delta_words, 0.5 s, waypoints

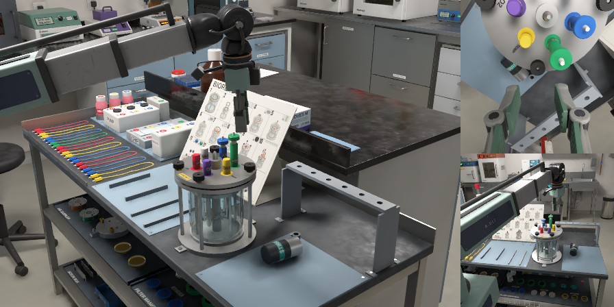R 21 403 1173, 6 100 2, 13 -3 99, 37. Base. Camera 1501, -1 38 93, 100 2 0

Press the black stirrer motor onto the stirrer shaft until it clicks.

R right 40 down 93 near 73 tipaway 4 ccw 17 tipright 11 open 21
